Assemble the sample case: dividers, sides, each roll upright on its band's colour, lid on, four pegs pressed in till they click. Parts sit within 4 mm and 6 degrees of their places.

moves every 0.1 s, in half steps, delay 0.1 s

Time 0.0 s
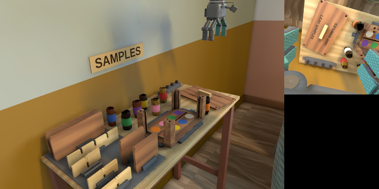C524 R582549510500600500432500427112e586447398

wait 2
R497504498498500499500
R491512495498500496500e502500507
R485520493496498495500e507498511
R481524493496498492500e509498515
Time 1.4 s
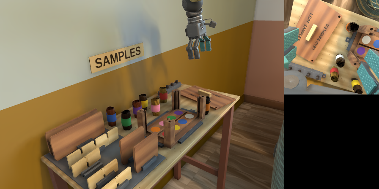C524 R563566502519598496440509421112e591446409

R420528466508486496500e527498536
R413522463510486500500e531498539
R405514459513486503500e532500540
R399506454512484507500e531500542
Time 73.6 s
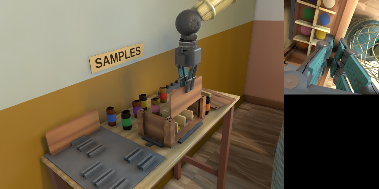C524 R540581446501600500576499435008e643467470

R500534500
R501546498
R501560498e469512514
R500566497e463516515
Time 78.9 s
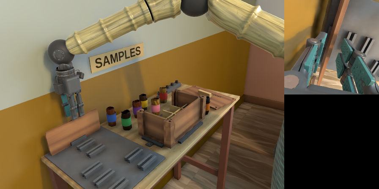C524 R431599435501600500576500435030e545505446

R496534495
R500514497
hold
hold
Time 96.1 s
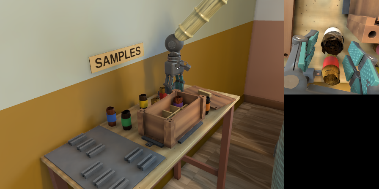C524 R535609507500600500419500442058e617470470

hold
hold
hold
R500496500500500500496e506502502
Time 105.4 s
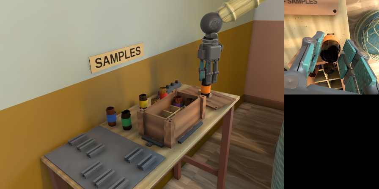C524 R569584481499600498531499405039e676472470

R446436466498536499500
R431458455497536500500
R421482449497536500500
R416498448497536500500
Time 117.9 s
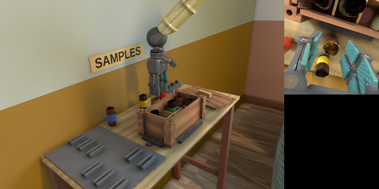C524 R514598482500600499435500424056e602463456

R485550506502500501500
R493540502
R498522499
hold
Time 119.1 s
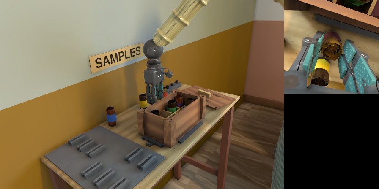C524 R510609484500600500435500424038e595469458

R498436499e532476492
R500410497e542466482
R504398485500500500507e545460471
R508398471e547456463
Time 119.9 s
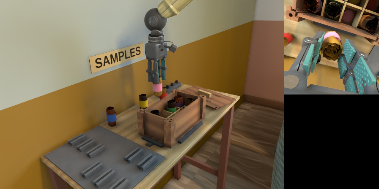C524 R514578470499600500436500424038e610454447

R522504416e509476462
R513524447e495492481
R506530476e488502496
R501518493e493504502
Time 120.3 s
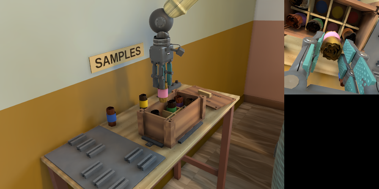C524 R518581455500600500436500424038e611449438

hold
hold
hold
R500520500
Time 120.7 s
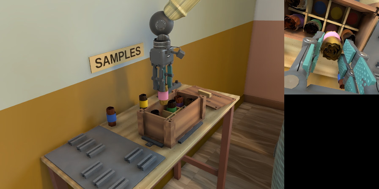C524 R518581455500600500436500424038e611449438

R501542498499500502500
R501558498
R501562498
R501558498
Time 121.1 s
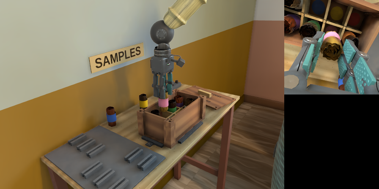C524 R518591455499600499436499424038e607452440

R498552499
R500542500
R500534500e482514514
R501526498e486512512
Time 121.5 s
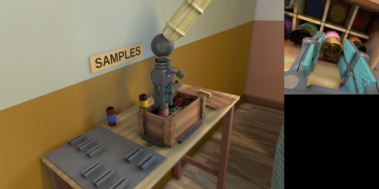C524 R518602455499600499435499424038e599456443

R501524498
hold
R498502499
R500502500
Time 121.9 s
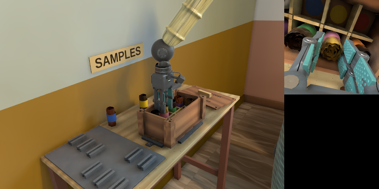C524 R518605455499600499436499424038e597457443

hold
R500500500
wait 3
R498500499500500500510
R498500499500500500504
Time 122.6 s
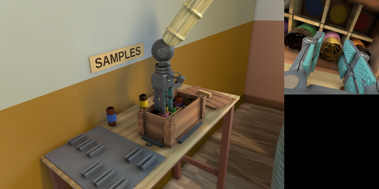C524 R518605455499600499436499424038e597457443

R500498500
R501484498
R501464498
R492450501
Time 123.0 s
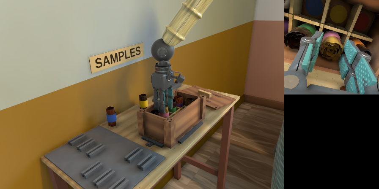C524 R518604455499600499436499424042e598457443

R478446503
R447462507
R416480514501500498500
R398498514e433536509
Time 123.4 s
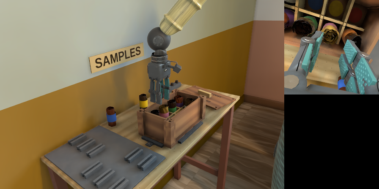C524 R510593456499600499436499424042e597456441

R396506513
R398508514
R398508514
R399508513
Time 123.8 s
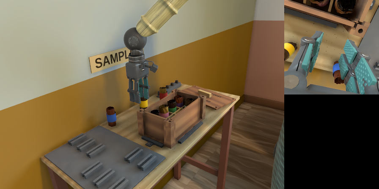C524 R488594459500600499436500424042e581466443

R403508514
R420506512
R441506508
R466502504
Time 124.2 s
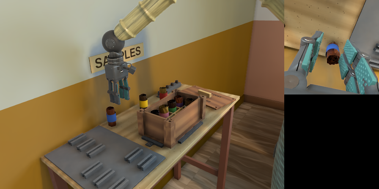C524 R469596462500600499436500424042e569475443

hold
hold
hold
R488510506500500500515e490514510
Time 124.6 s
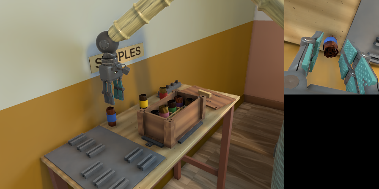C524 R467596462500600500436499424042e568476443

R475524513e477528513
R471544518e467540513
R476554514e466542511
R484552508e473534509
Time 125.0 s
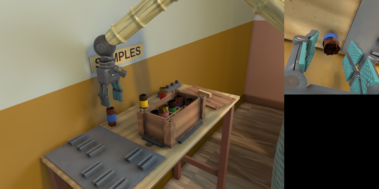C524 R462601465500600499436499423057e564481445

R492540504e481522505
R499522502e492510501
R501506498e497504500
hold
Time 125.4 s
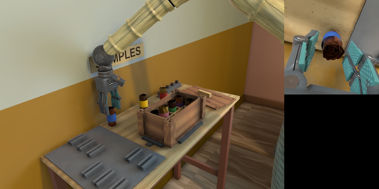C524 R460610466500600499436500424057e559486446

hold
R500500500501502498479
hold
R500500500500500500500
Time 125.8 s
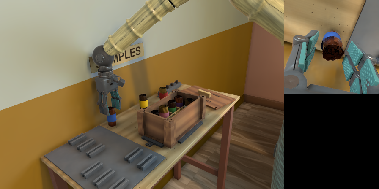C524 R460610466501600500435500424046e559486446

hold
R501496498
R501478498500500500496
R503454500
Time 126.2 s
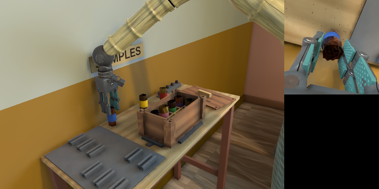C524 R460609466500600500435500424038e560485446

R511428499
R525414497e546450496
R546416493
R567428491
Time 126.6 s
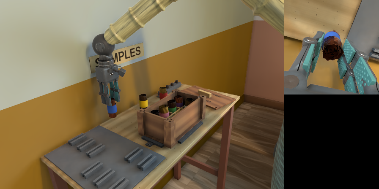C524 R464594465500600500435500424038e569475444

R584446489
R595462488
R600476489
R601482487e581454500
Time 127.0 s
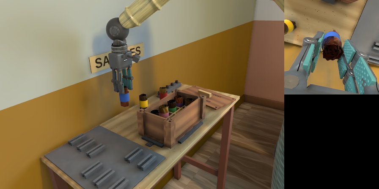C524 R482583463500600500435500424038e586462442

R601484487e584458499
R603484488e583460494
R603484488e585462492
R601484487e584466489
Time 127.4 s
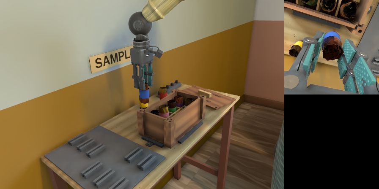C524 R501580461500600500435500424038e599455442

R601484487e585468488
R603486488e587472486
R601492487e583476488
R594502487e574482489
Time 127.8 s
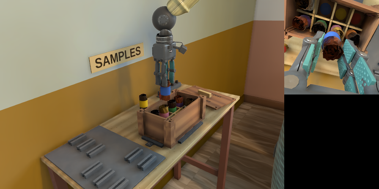C524 R526577458500600500435500424038e623447438

R566516493
R536526495
R513520500
R503508500
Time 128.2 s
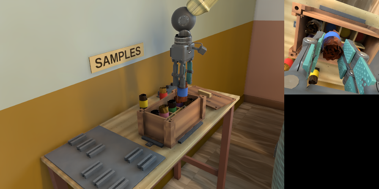C524 R538580457500600500435500424038e629446438

hold
hold
R498516499
R499532502
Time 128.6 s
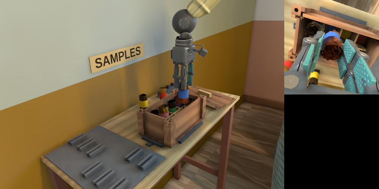C524 R538581457500600500435500424038e627446438

R499546502499500502500
R500550500
R501554498
R501552498
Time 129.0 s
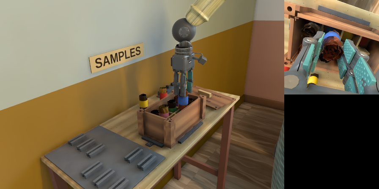C524 R538591457500600499435499424038e620449441

R498544499e468514516
R500534500e476512514
R500528500e480510510
R501524498
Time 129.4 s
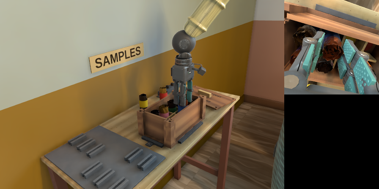C524 R538600457500600499435499424038e616451443

R500522500
R500518500
R500512500
hold
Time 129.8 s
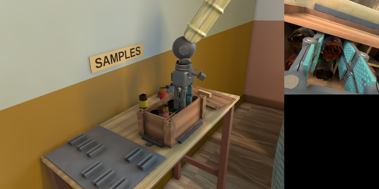C524 R538605457500600499435499424038e612452444

hold
R500500500
hold
hold
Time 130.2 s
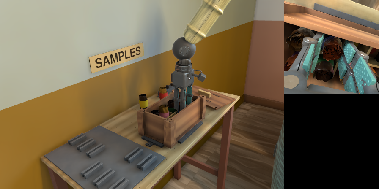C524 R538605457500600499435499424038e611452444

hold
R500500500500500500510
R500500500500500500505
hold
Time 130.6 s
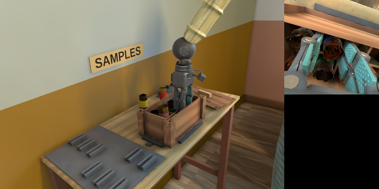C524 R538605457500600499435499424047e611452444

hold
R500492497
R500474497
R499456502
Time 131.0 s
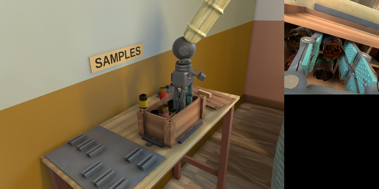C524 R538603457500600499435499424043e613452444

R497446513
R493452532
R485468562
R481486587e509524545
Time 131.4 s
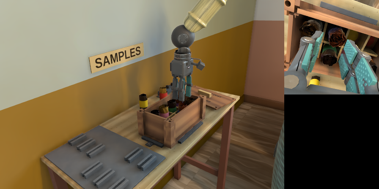C524 R537594462500600499435499424043e619450443

R480498598e501530551
R481502599e495534552
R481504597e493534548
R481504597503500500500e489536547
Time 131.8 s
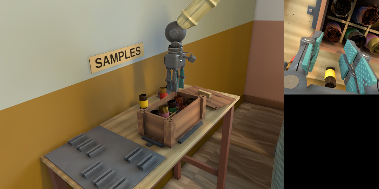C524 R533593482500600499435499424043e620456454

R480506598e487536546
R478504597e487538543
R481504594e485540542
R484504583e486536537
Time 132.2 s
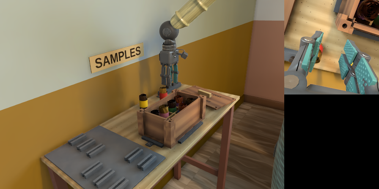C524 R529594503500600499435499424043e618464464

R485502565e488528529
R491502541
R494500518
hold
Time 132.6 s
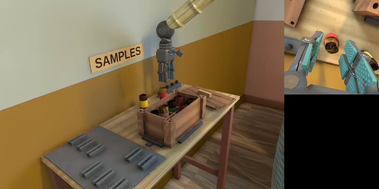C524 R526595516500600499435499424043e616471471

hold
hold
R489510504500500500516
R477524510
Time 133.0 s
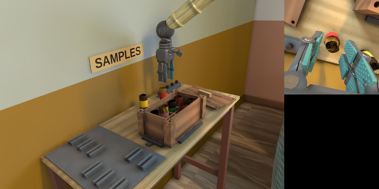C524 R526595516500600500435500424043e616471471

R472544514
R479556511
R488552506
R495538504
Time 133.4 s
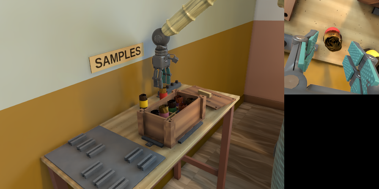C524 R521606519500600499435500424059e608477475

R497520500
hold
hold
hold
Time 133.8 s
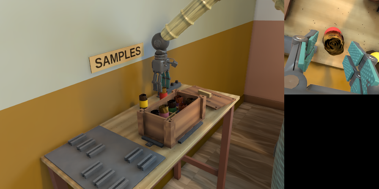C524 R520608519500600500435500424059e606479475

R501500498500500500478
hold
hold
hold
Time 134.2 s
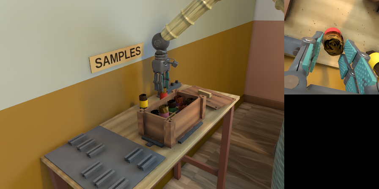C524 R521608519500600500435500424040e607478475

R498496499
R500476500500500500497
R498450499e522482492
R499422492
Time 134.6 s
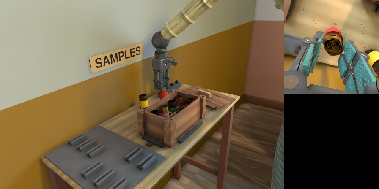C524 R520603519500600500435500424039e609477474

R500406480499500502500
R499406459
R499416436497500500500
R498440415497500500500e526456460
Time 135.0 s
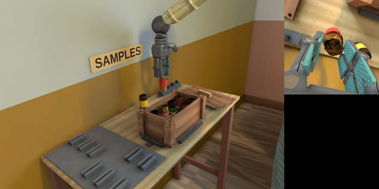C524 R520584510499600499435498424039e615467466

R496462401497500500500
R498478395496500502500
R496484391
R497486389
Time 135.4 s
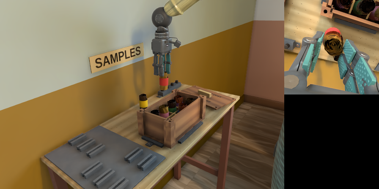C524 R520578489498600497435496424039e618458457

R498488392499500502500
R498488392496500502500e509474459
R499488390e509478462
R499488390496500502500e505476458
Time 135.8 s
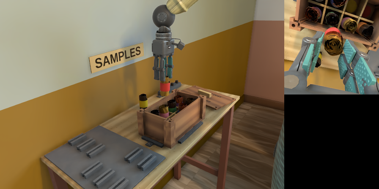C524 R520576465497600496435495424039e619452446

R496490391e500474454
R496496391496498502500
R497506399
R498518430
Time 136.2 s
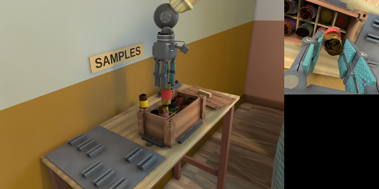C524 R519575443495600495436493424039e618446436

R499526459
R499522484497500500500
R500508497
hold
